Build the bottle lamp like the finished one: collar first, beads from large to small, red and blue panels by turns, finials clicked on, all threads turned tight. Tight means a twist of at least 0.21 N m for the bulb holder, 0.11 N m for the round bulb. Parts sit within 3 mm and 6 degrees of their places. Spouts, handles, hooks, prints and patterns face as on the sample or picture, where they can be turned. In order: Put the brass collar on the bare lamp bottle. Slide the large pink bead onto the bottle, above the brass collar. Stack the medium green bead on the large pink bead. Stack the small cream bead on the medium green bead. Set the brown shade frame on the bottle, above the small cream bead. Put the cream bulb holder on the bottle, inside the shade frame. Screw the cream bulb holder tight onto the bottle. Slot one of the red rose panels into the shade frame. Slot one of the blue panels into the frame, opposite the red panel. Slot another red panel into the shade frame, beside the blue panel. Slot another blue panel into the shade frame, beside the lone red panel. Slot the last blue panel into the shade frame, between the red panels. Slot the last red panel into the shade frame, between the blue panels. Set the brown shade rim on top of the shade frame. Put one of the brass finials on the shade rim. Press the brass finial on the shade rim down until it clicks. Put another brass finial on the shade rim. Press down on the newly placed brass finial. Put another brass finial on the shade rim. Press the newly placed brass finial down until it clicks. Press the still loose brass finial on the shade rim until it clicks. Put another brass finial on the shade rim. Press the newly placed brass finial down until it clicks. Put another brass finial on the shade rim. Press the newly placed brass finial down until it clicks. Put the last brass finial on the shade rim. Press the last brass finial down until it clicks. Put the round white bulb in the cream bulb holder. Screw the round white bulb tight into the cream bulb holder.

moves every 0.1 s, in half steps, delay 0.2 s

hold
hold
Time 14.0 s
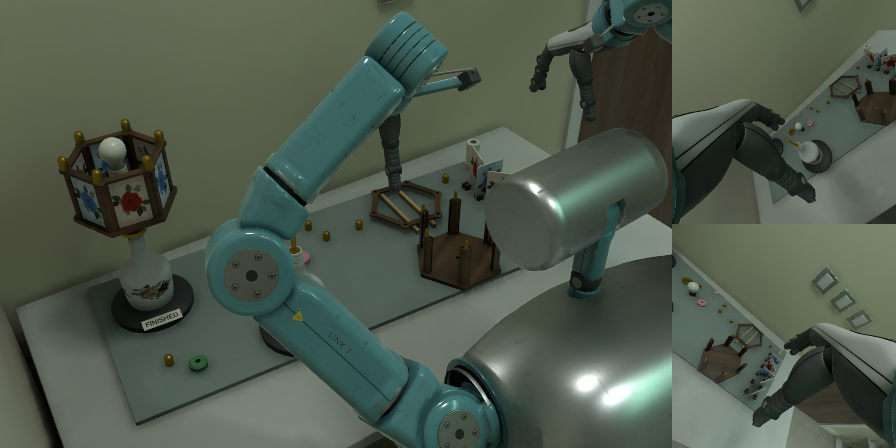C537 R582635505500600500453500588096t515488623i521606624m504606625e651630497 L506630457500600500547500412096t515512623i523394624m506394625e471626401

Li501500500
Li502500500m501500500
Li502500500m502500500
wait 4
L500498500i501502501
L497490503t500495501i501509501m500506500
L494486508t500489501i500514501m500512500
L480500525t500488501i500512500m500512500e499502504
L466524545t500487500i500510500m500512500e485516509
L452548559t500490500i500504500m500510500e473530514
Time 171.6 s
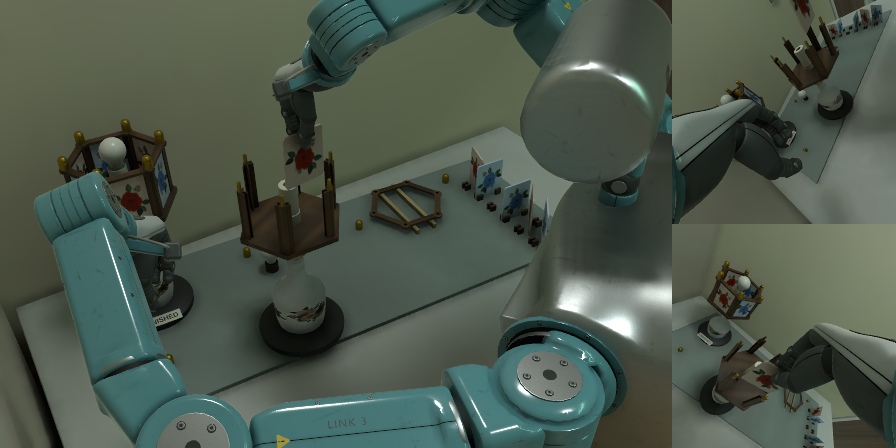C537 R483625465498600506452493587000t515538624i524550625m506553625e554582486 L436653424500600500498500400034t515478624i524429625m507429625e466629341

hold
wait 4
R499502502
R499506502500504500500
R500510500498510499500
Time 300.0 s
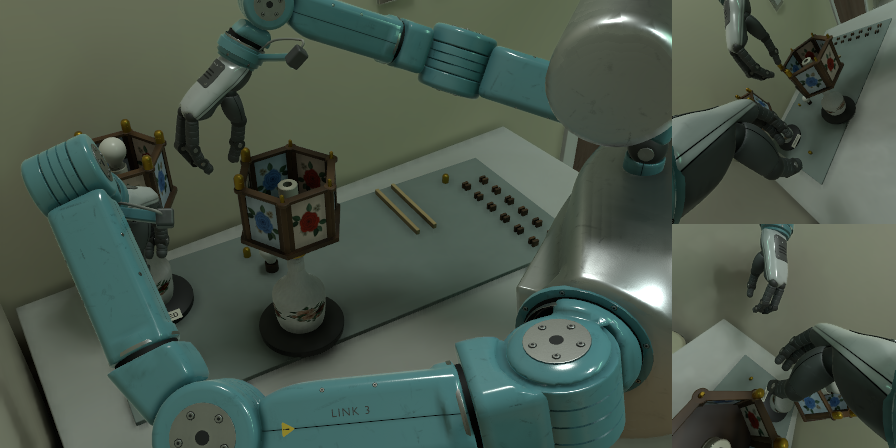C537 R453633468502600495412500453024t515527624i524567625m507566625e538611490 L436642424500600500498500400034t515478624i524429625m507429625e468632351

hold
R502490504t500497500i500503500m500503500
R506482512500502500500
R516480531500506500500i500502500e517488527
R529488557500514500500e533500555
R542502578500524500500e549516579
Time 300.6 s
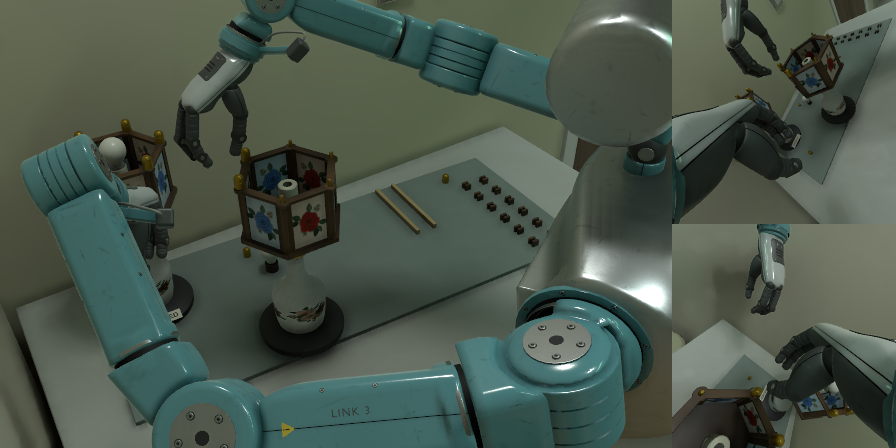C537 R455630471502600496411500454029t515525624i524569625m507569625e540609492 L436642423500600500498500400034t515478624i524429625m507429625e468632351

R551516586500532500500e560524588
R556528587500536500500
R557532585500538500500
R557538585501538498500
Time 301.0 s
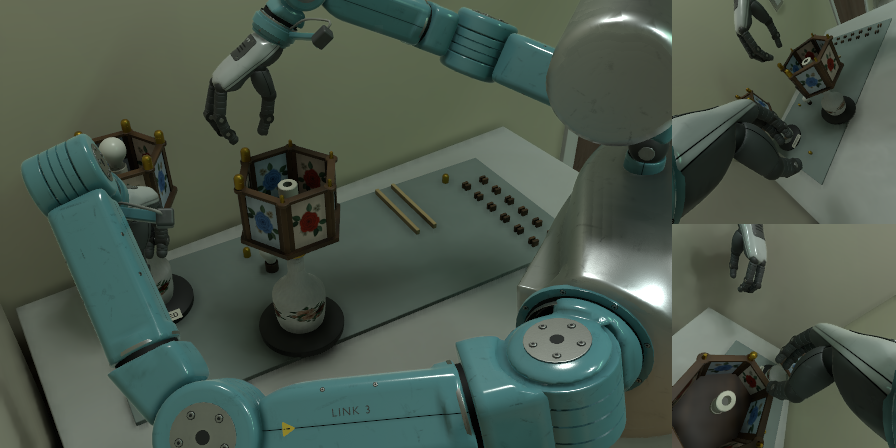C537 R465632488501600495403499474030t515524624i524569625m507569625e552614510 L436642424500600500498500400034t515478624i524429625m507429625e468632351

R557542582501538498500
R558544578501538498500
R559544576501540498500e571522542
R561546578500540500500e577518539
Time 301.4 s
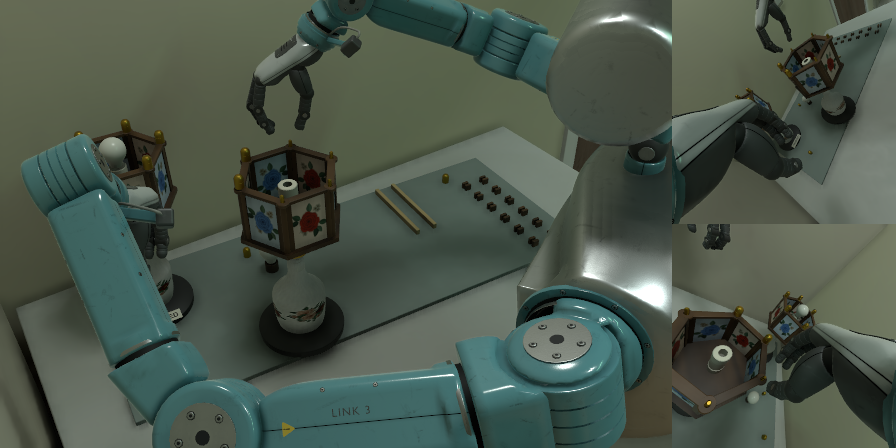C537 R477641505500600496400500503030t515524624i524569625m507569625e567620522 L436642424500600500498500400034t515478624i524429625m507429625e468632351

R559546576500538500500
R560548575501538498500
R562550573501538498500
R562552573501538498500
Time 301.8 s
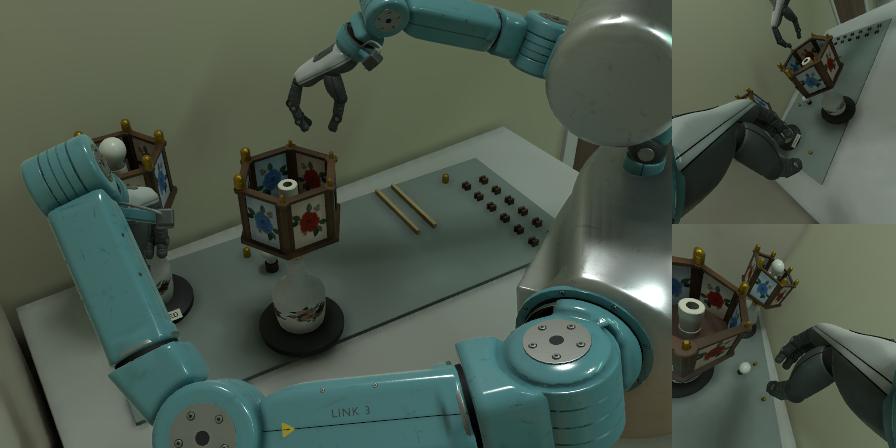C537 R492652523499600497406500534030t515524624i524569625m507569625e582624529 L436642424500600500498500400034t515478624i524429625m507429625e468632351

R560552572501538498500
R561552570501538498500
R561552570501538498500
R563552569501538498500e556506504
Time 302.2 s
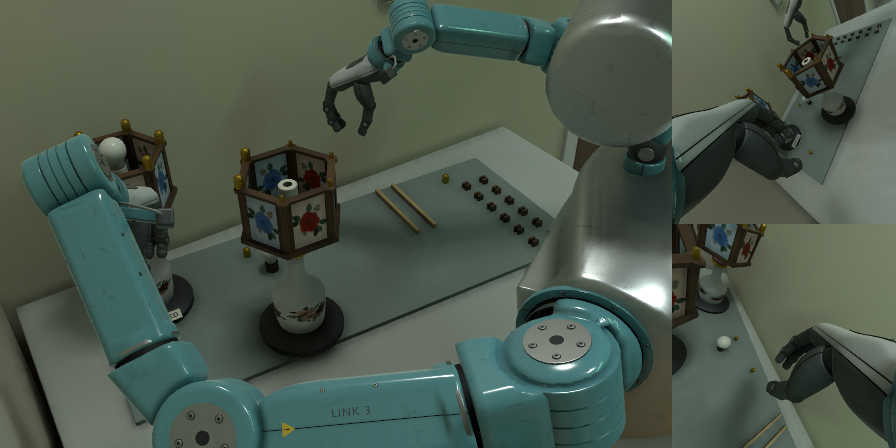C537 R503662537498600498417500556030t515524624i524569625m507569625e596629532 L436642424500600500498500400034t515478624i524429625m507429625e468632351

R563554569501540498500
R563554569501540498500
R563556569501538498500
R563556569501538498500
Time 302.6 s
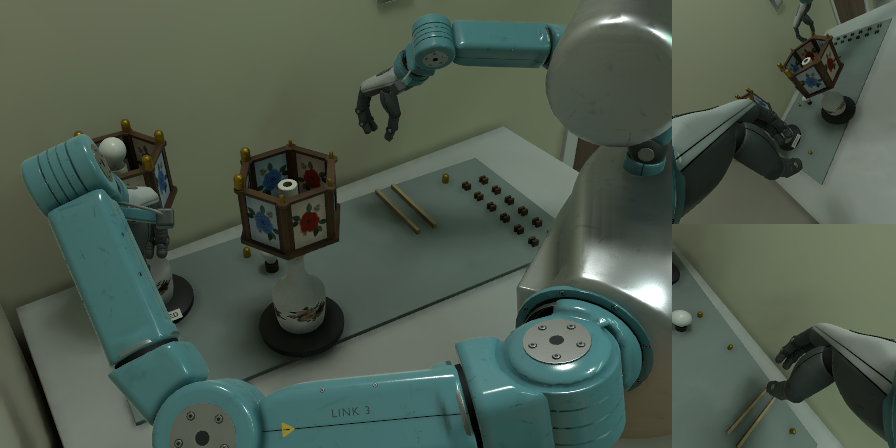C537 R518674553499600499439500579030t515524624i524569625m507569625e606630532 L436642424500600500498500400034t515478624i524429625m507429625e468632351

R561558568501538498500
R561558565501538498500
R561560565500540500500
R561560565500540500500
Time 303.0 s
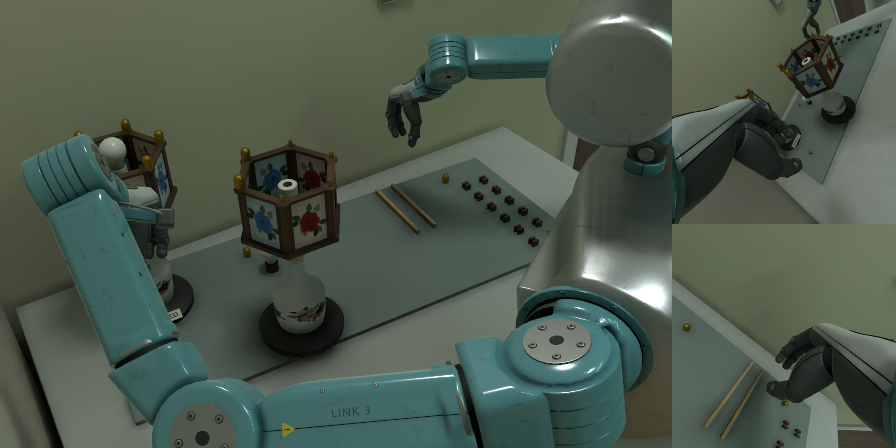C537 R530685565499600499460500592030t515524624i524569625m507569625e613633531 L436642424500600500498500400034t515478624i524429625m507429625e468632351

R561562565501538498500
R559564564501538498500e498510499
R555566560501536498500
R546562551501528498500
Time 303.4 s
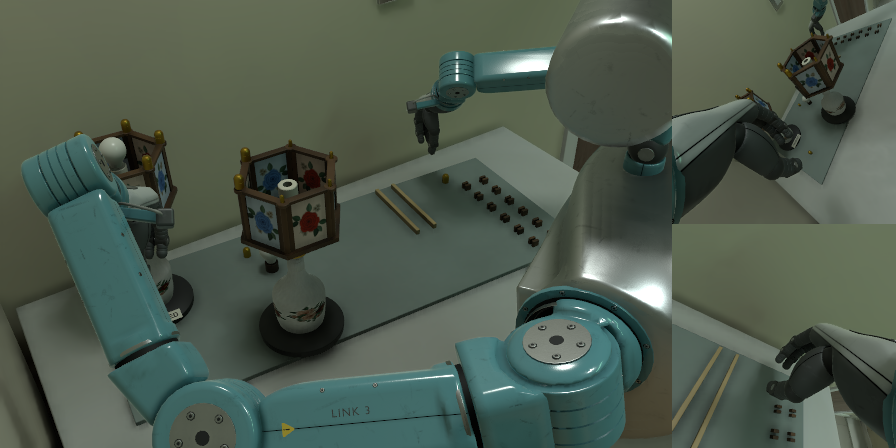C537 R542699579500600499488501599030t515524624i524569625m507569625e614636531 L436642424500600500498500400034t515478624i524429625m507429625e468632351

R537558537501518498500
R522544523
R511530512500504500500
R503514503
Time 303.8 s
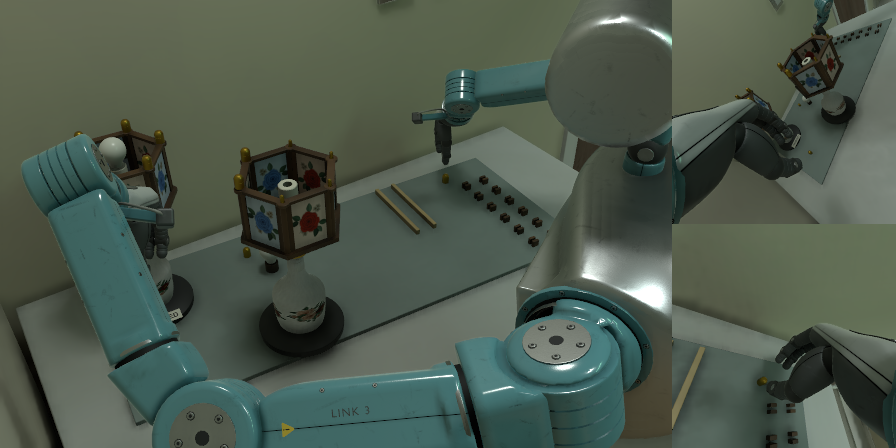C537 R551711588500600500503500600030t515524624i524569625m507569625e612640530 L436642424500600500498500400034t515478624i524429625m507429625e468632351

R498506499
hold
hold
hold
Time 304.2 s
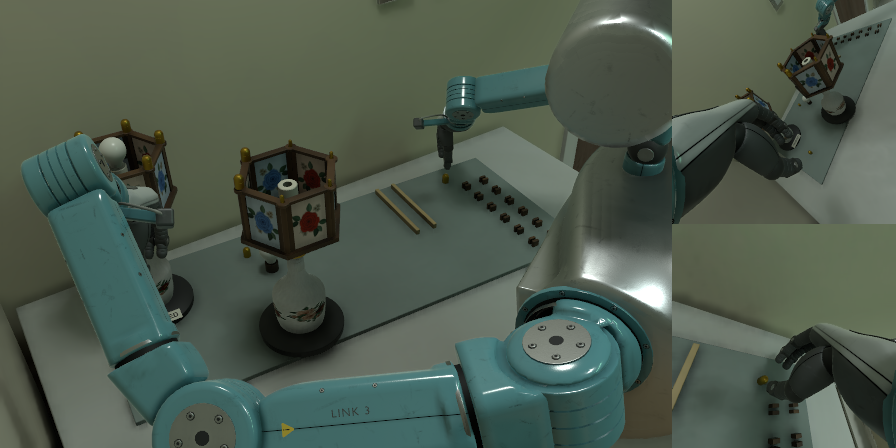C537 R551712588500600499503500600030t515524624i524569625m507569625e611640530 L436642424500600500498500400034t515478624i524429625m507429625e468632351

R500506500
R500516500
R500530500
R500538500
R500542500502500501500
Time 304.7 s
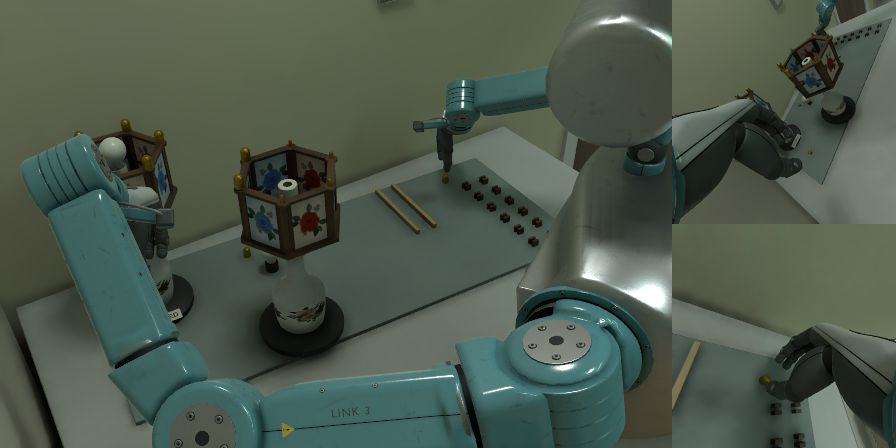C537 R551716588500600499503501600030t515524624i524569625m507569625e610642530 L436642424500600500498500400034t515478624i524429625m507429625e468632351

R500540500
R500530500
R500520500
R500510500
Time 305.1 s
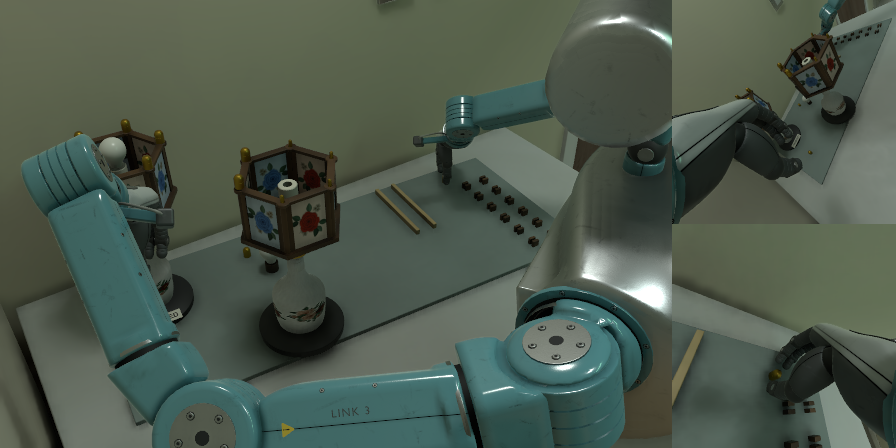C537 R551724588500600500503500600030t515524624i524569625m507569625e608646529 L436642424500600500498500400034t515478624i524429625m507429625e468632351

hold
hold
hold
Rt500503500i500498500m500497500
Rt500505500i500496500m500496500
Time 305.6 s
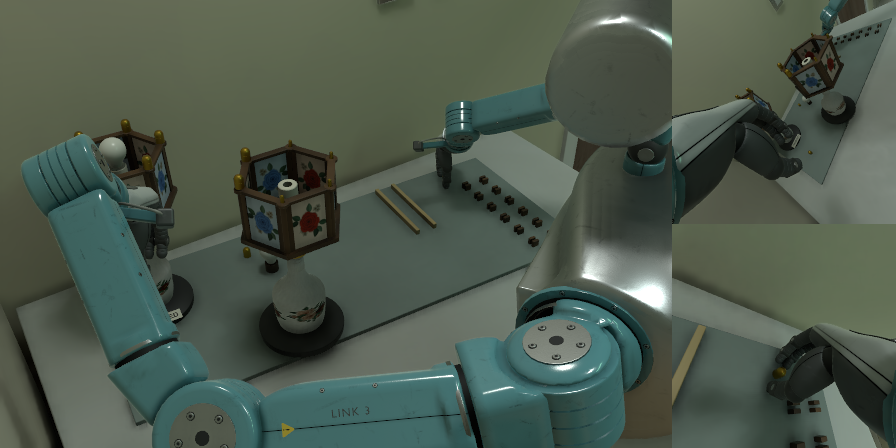C537 R551725588500600500503500600030t515524624i524569625m507569625e608646529 L436642424500600500498500400034t515478624i524429625m507429625e468632351

Ri500496500m500496500
Rt500505500i500496500m500496500
Rt500505500i500496500m500496500
Ri500496500m500496500
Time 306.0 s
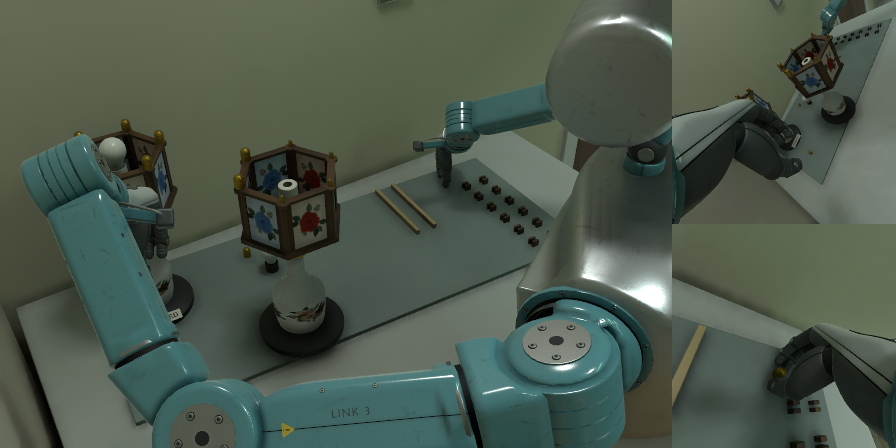C537 R551725588500600500503500600021t515529625i524564625m507564625e608646529 L436642424500600500498500400034t515478624i524429625m507429625e468632351

Rt500505500i500496500m500495500
Rt500506500i500496500m500495500
Ri500495500m500495500
Rt500507499i500495500m500495500
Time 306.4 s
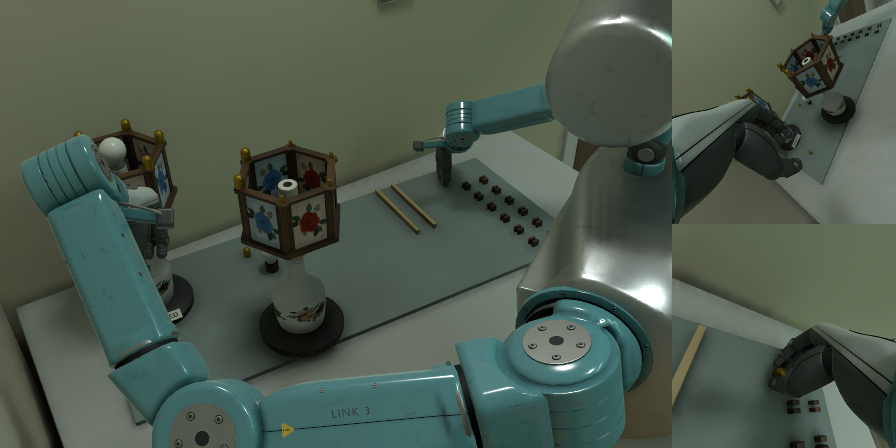C537 R551725588500600500503500600011t515532625i524559625m507558625e608646529 L436642424500600500498500400034t515478624i524429625m507429625e468632351

Rt500503499i500495500m499500500
hold
Rt500507498i499499499m500497499
Rt501512497i499498498m500495498
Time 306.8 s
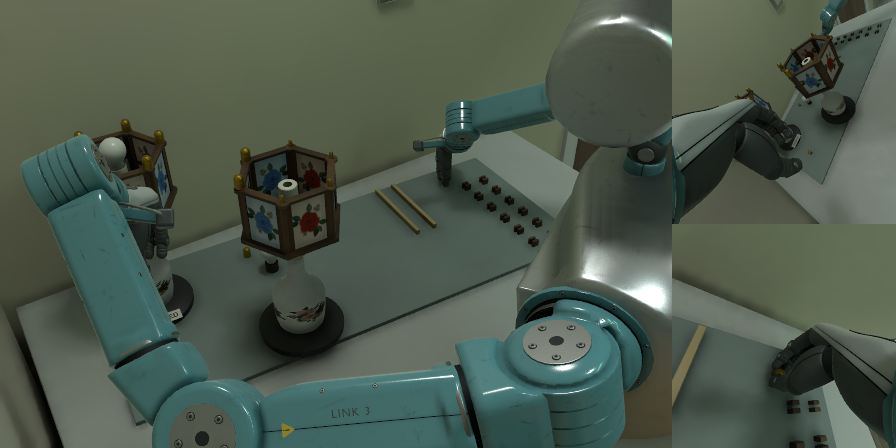C537 R551725588500600500503500600009t515533625i524556626m506558626e608646529 L436642424500600500498500400034t515478624i524429625m507429625e468632351

hold
Ri499496499
Rt500509497
Rt500510497m500495498
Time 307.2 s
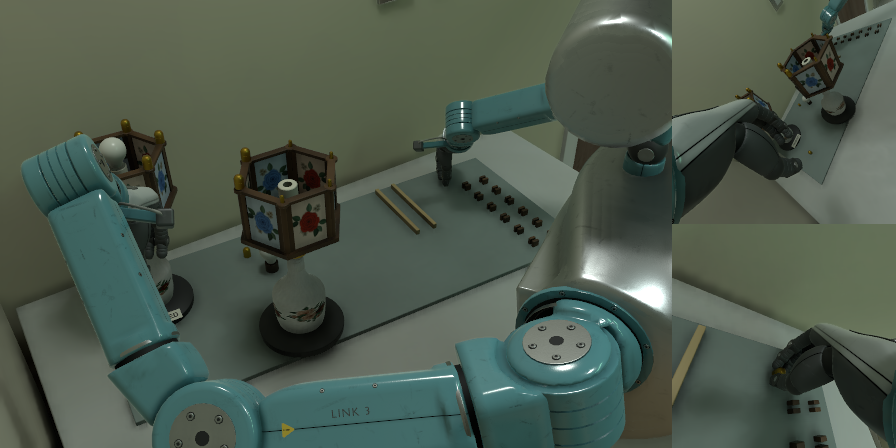C537 R551725588500600500503500600006t515535625i524557625m506557625e608646529 L436642424500600500498500400034t515478624i524429625m507429625e468632351

Ri499495498
Rt501511497
R500496500i499495498
R500488500t501512496
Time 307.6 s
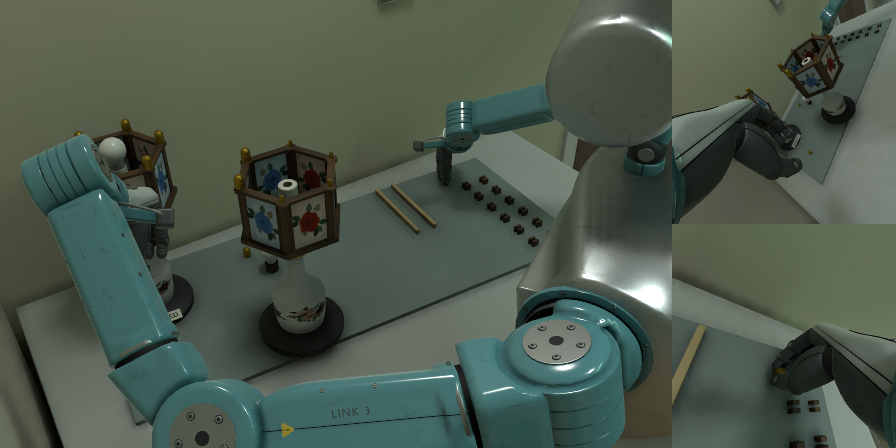C537 R551725588500600500503500600006t515535625i524556625m507557625e608646529 L436642424500600500498500400034t515478624i524429625m507429625e468632351

R498474499m499494497
R497458495
R488444483500504500500
R479434465500508500500t500510497
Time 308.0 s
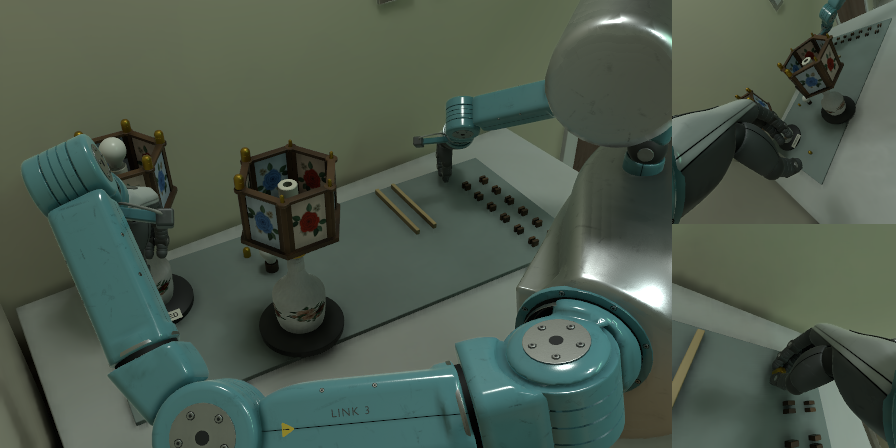C537 R550718587500600500504500600005t516537624i524556625m506556625e610644529 L436642424500600500498500400034t515478624i524429625m507429625e468632351

R469428449500512500500e499472507
R464424440498516499500
R460422432498518499500
R457424426498520499500
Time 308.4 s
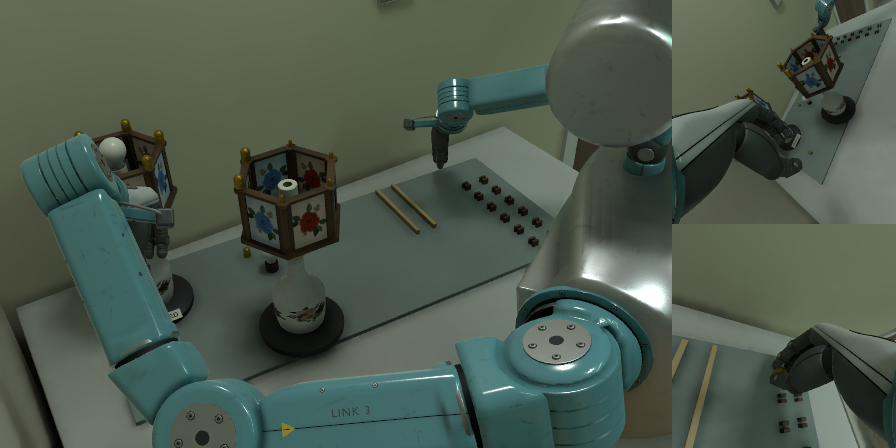C537 R544703576500600500513500599005t516536624i524556625m506556625e610639531 L436642424500600500498500400034t515478624i524429625m507429625e468632351

R455428425500520500500
R454430424498518499500
R454430424498518499500
R452430422498518499500e436486497
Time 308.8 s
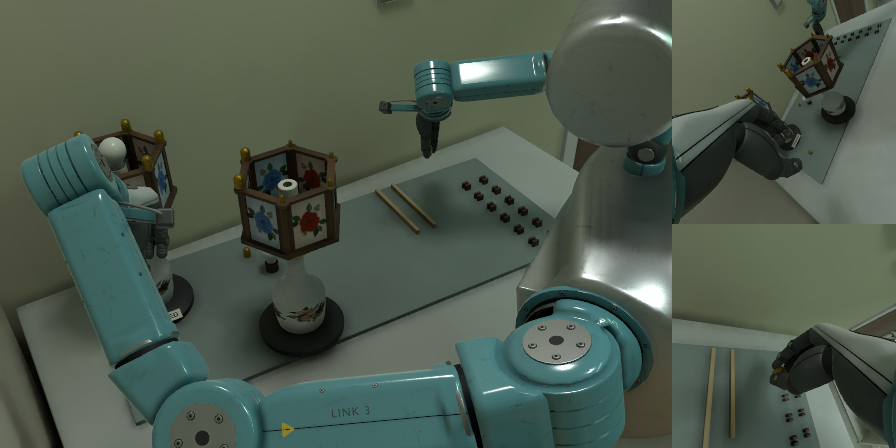C537 R536689562500600500525500597005t516536624i524556625m506556625e603637531 L436642424500600500498500400034t515478624i524429625m507429625e468632351

R452432422500518500500t499510497e430476494
R452432420498518499500e428444493
R452434420498518499500e426410489
R454432424498520499500e425392481
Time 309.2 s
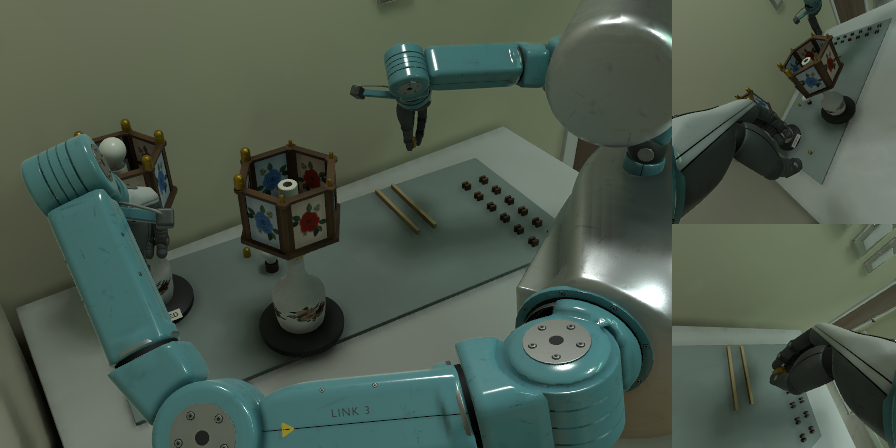C537 R525673544500600500539500592005t516536624i524556625m506556625e589631530 L436642424500600500498500400034t515478624i524429625m507429625e468632351

R455434425500520500500e429396470
R455434422500518500500e432406460
R453434421500518500500e431412449 Le500498500
R452434420498518499500e434418439
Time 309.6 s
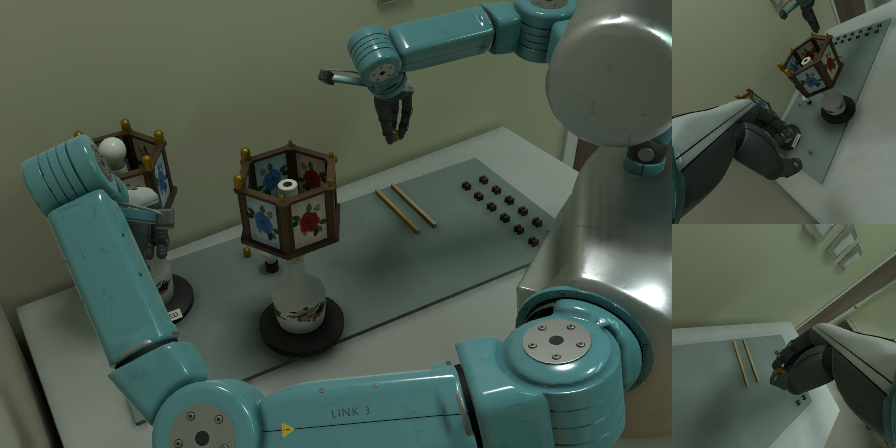C537 R516661530500600501550500587005t516536624i524556625m506556625e574610524 L436643424500600500498500400034t515478624i524429625m507429625e468632351

R452436420497518500500e437424431
R452438420499518502500e438434424
R453438418500518500500e441438414
R452442417498518499500e442446404
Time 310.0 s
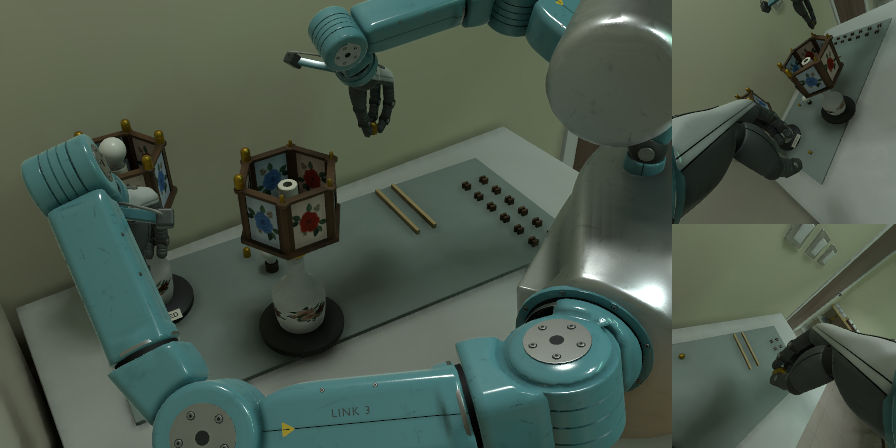C537 R505646511500600500563500578005t516536624i524556625m506556625e560594510 L436642424500600500498500400034t515478624i524429625m507429625e468632351

R452448420498518499500e447456397
R455458425500514500500e453468400
R462476436499510502500t498510497e463484416
R472498449499506502500e470500442
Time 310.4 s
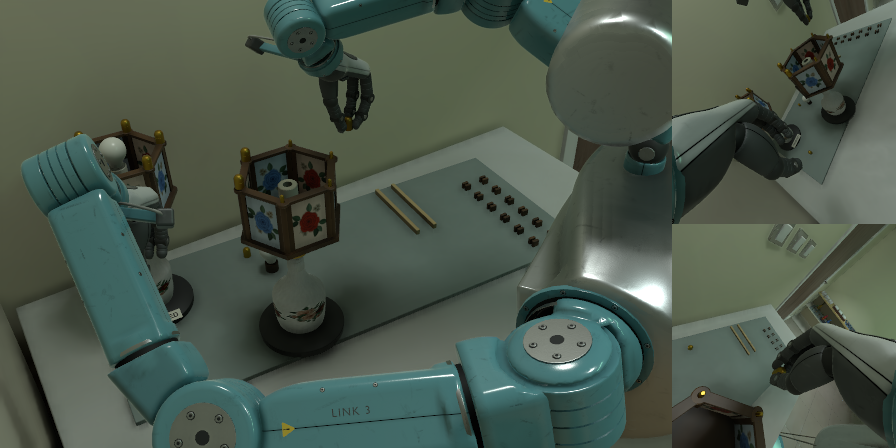C537 R496636496500600500571499571005t516536624i524556625m506556625e549584489 L436642424500600500498500400034t515478624i524429625m507429625e468632351

R481512469
R492516488
R498512499
R500506500
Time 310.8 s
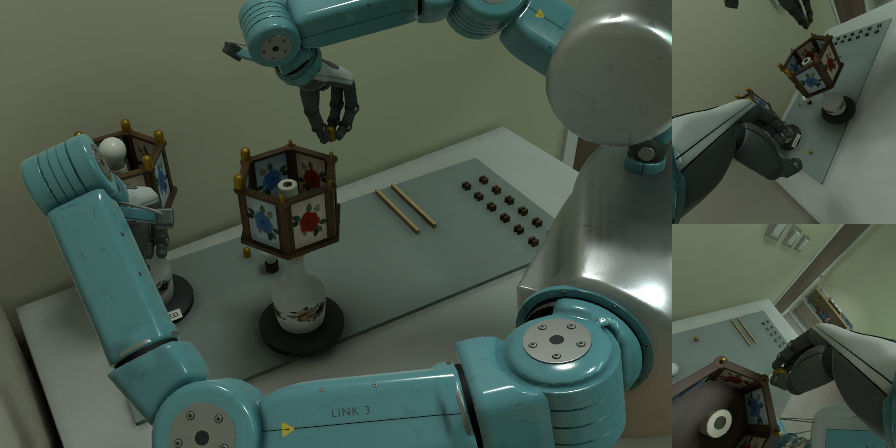C537 R492637489500600500573500569005t515536624i524556625m506556625e544585481 L436642424500600500498500400034t515478624i524429625m507429625e468632351

R500502500
hold
hold
hold
hold
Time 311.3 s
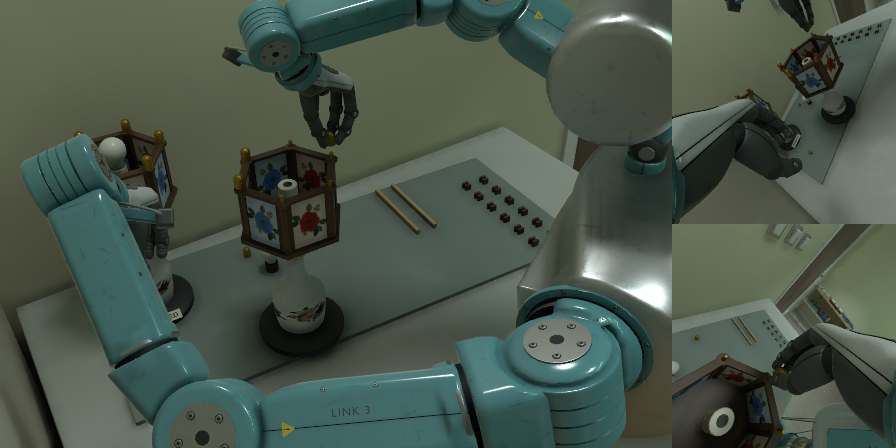C537 R492638489500600500573500569005t515536624i524556625m506556625e544585482 L436642424500600500498500400034t515478624i524429625m507429625e468632351

R500504500503502497500
R499506502504502495500
R497512500503500493500e488510483
R497516500503500493500e488510480
R497516500e490510490
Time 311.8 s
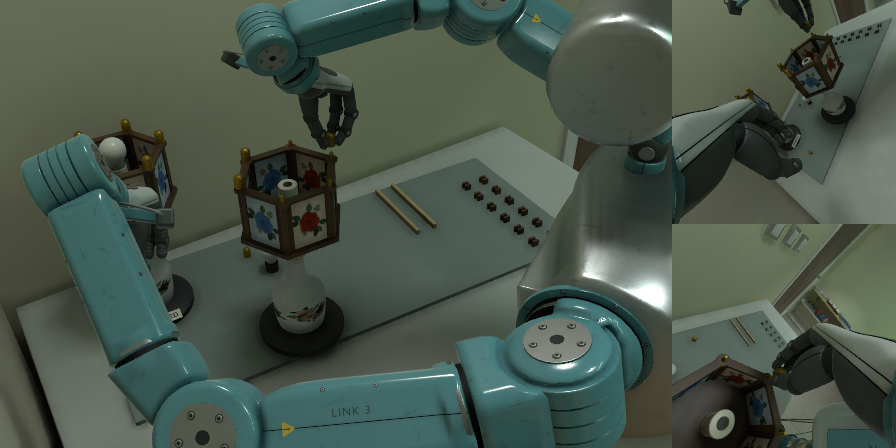C537 R492639489503600502573497568005t515536624i524556625m506556625e542587480 L436642424500600500498500400034t515478624i524429625m507429625e468632351

R500516500e495508503
R500516503e497510510
R499514502e500512510
R499510502
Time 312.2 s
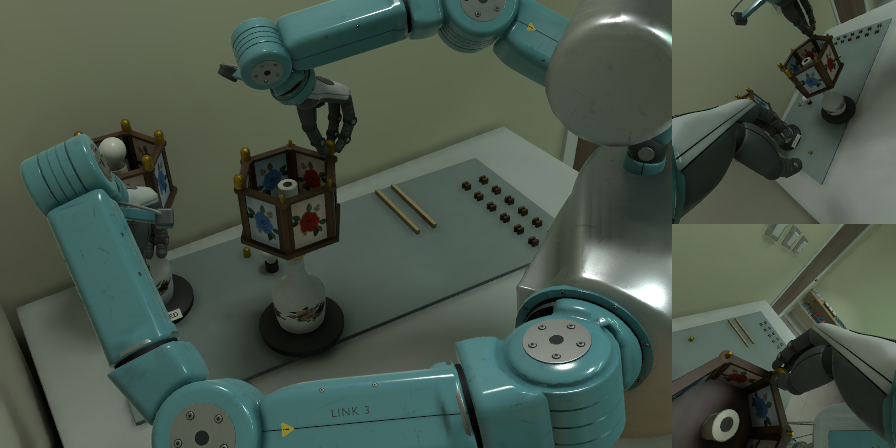C537 R491643489505600502573495568005t515536624i524556625m506556625e541589479 L436642424500600500498500400034t515478624i524429625m507429625e468632351

hold
R500500500
hold
Rt501510497
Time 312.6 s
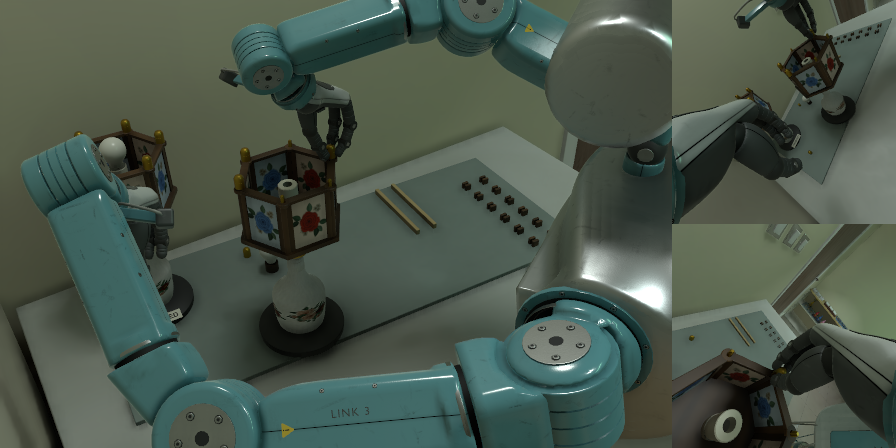C537 R491644489505600503573495568005t514536624i524555625m506557625e541590480 L436642424500600500498500400034t515478624i524429625m507429625e468632351

Rt500505499i500498500m500497499
Rt499500500i500499500m500499500
Rt500499500i500501500m500501500
Rt500499500i500502500m500502500
Rt500498500i500503500m500502500
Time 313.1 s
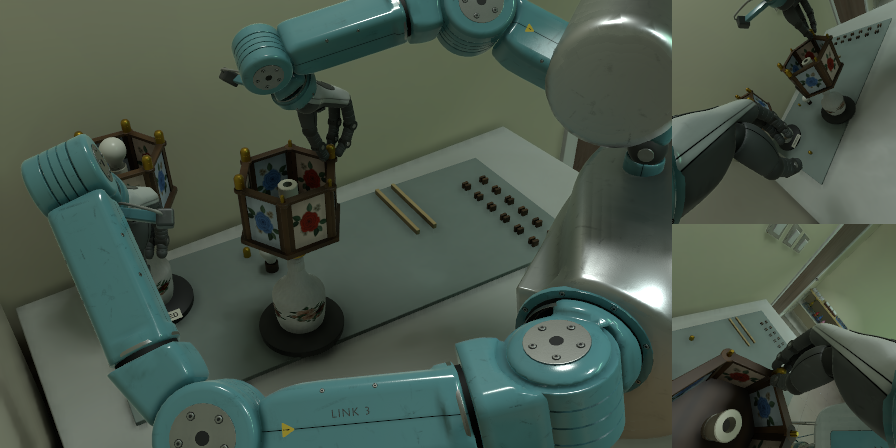C537 R491644489505600503573495568006t514535625i524556625m506557626e541590480 L436642424500600500498500400034t515478624i524429625m507429625e468632351

Rt500497500i500503500m500503500
Rt500493500i500509500m500508500
Rt501494500
hold
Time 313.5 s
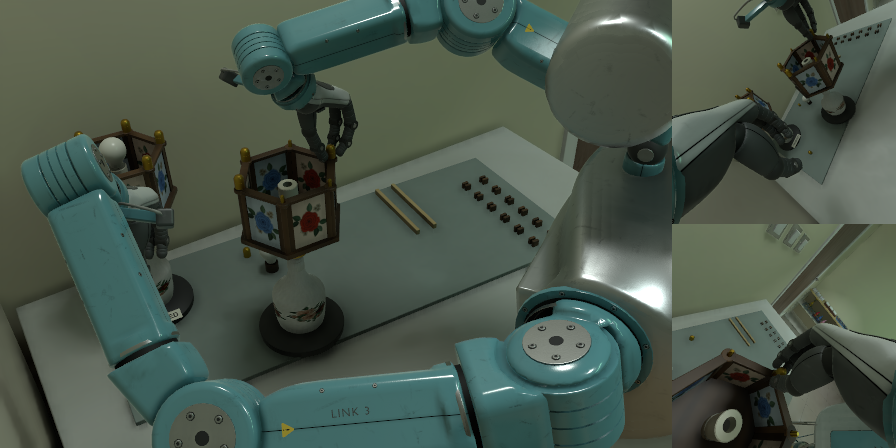C537 R491644489505600503573495568013t514532625i524559625m506560625e541590480 L436642424500600500498500400034t515478624i524429625m507429625e468632351

Rm501501500
hold
hold
R500494500
R500484500e502490491
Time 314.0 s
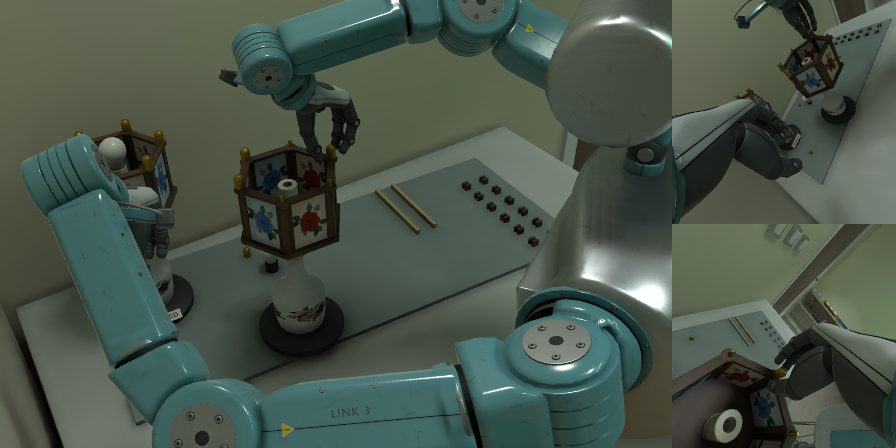C537 R491644489505600503573495568024t515527625i524566625m507566626e541590480 L436642424500600500498500400034t515478624i524429625m507429625e468632351

R506474505500500503500
R520468514501498508500
R526476519501498511500
R525494517501500511500
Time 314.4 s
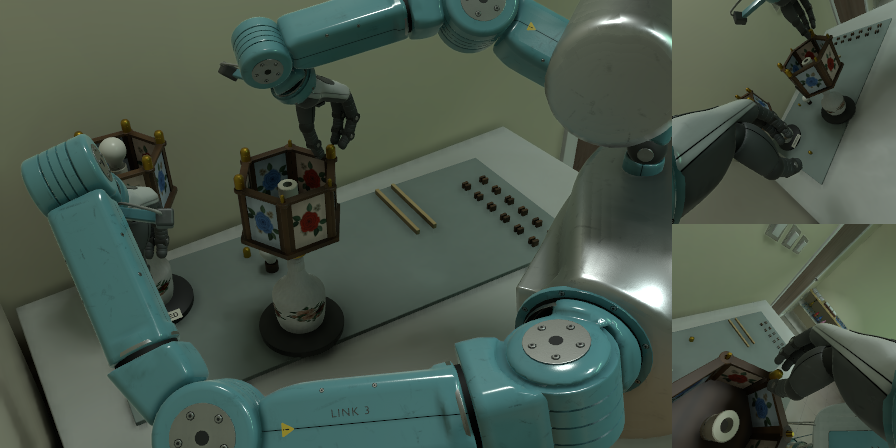C537 R493639490502600503573496568024t515527625i524566625m507566626e544585481 L436642423500600500498500400034t515478624i524429625m507429625e468632351

R514512511502500507500
R503522505
R499528502500500500500t500501499
R496536502
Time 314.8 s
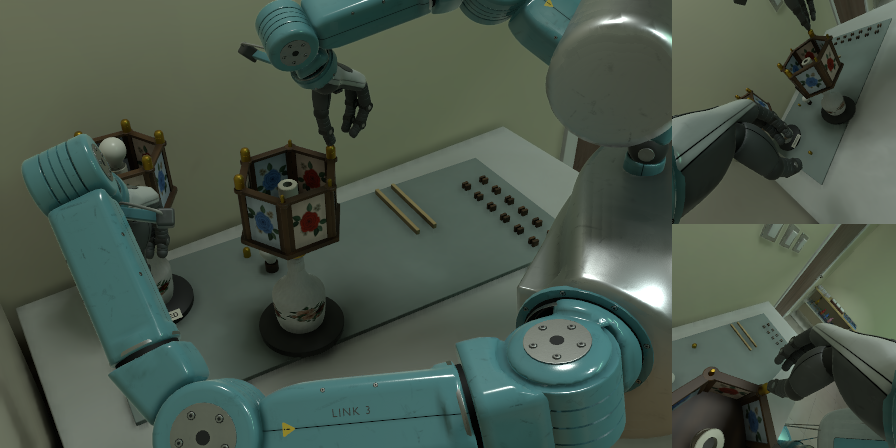C537 R496639493496600504573500569025t515526625i524566625m507566626e549581486 L436642423500600500498500400034t515478624i524429625m507429625e468632351

R495538503t501502500
hold
R499530504
R502520504
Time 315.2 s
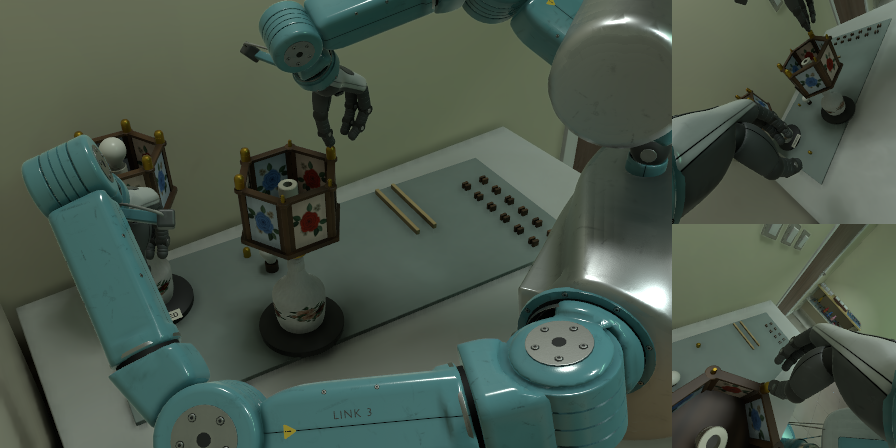C537 R495640492494600503573502569023t514528623i524566625m507566626e549581487 L437642423500600500498500400034t515478624i524429625m507429625e468632351

R503504505
R505482504t502500501
R505468504
R503466500
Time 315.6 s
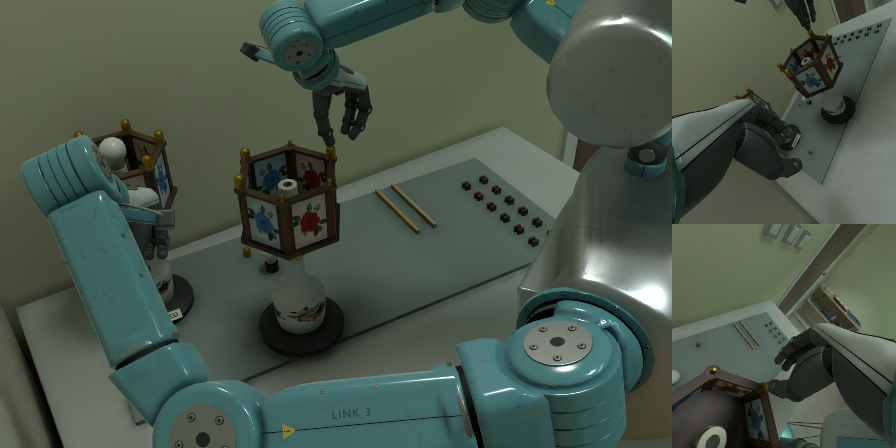C537 R496639493495600503573502569025t515527624i524566625m507566626e549581487 L436643424500600500498500400034t515478624i524429625m507429625e468633351

R501478498t499500500
hold
hold
R500498500
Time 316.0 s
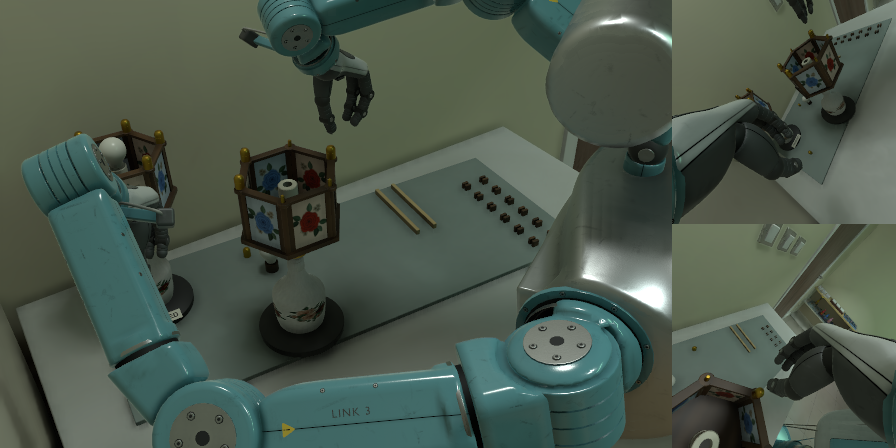C537 R496633493496600504573500569024t515528625i524566625m507566626e550580486 L436642424500600500498500400034t515478624i524429625m507429625e468632351

hold
hold
hold
R500492500500498500500
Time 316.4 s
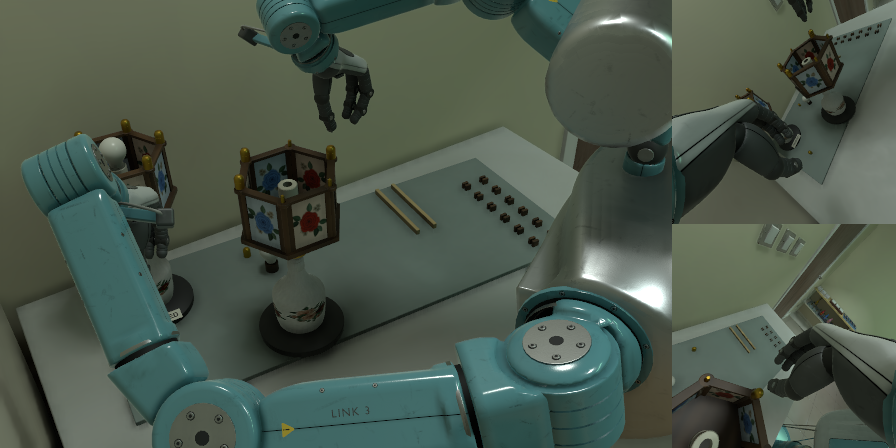C537 R496633493496600504573500569024t515528625i524566625m507566626e550580485 L436642424500600500498500400034t515478624i524429625m507429625e468632351

R498484499500494500500
R494476498500488500500
R488472496500480500500
R481472492500472500500
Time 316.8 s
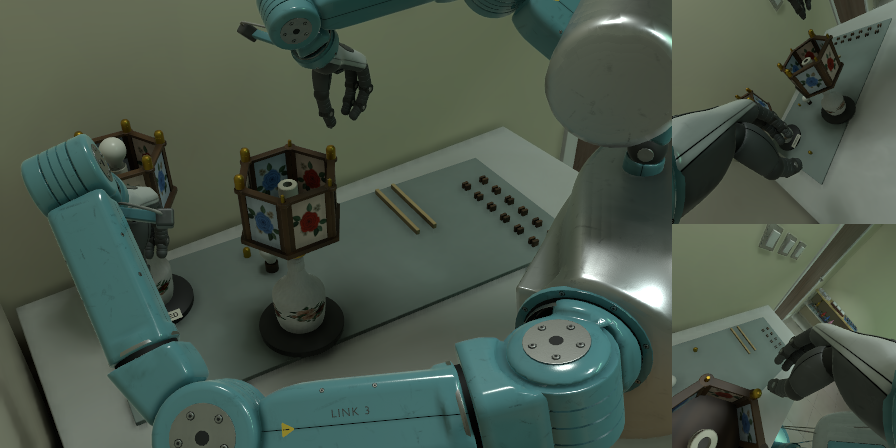C537 R496630493496600504570500572024t515528625i524566625m507566626e550578485 L436642424500600500498500400034t515478624i524429625m507429625e468632351

R473476489500466500500
R467480486500464500500e498490480
R464486484500464500500
R463490483500462500500
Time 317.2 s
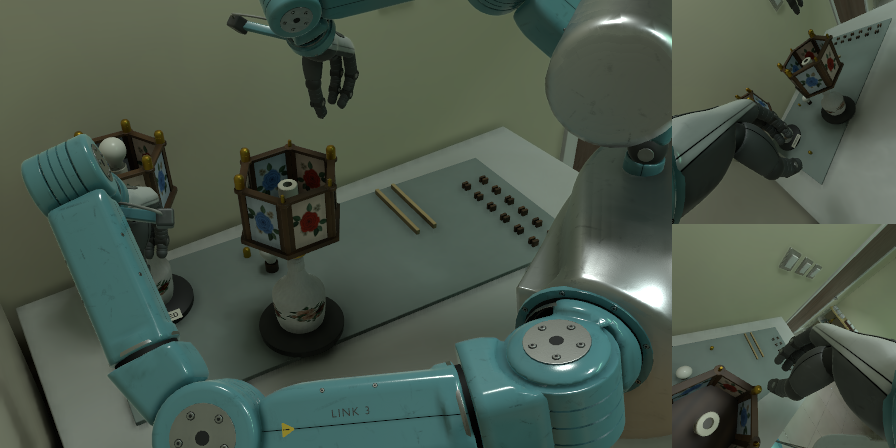C537 R491625491496600503551500586024t515528625i524566625m507566626e550577482 L436642424500600500498500400034t515478624i524429625m507429625e468632351

R461494484500462500500e492512501
R461494484500464500500e489520507
R461496484499464502500e487520507
R461498484499462502500e491516505
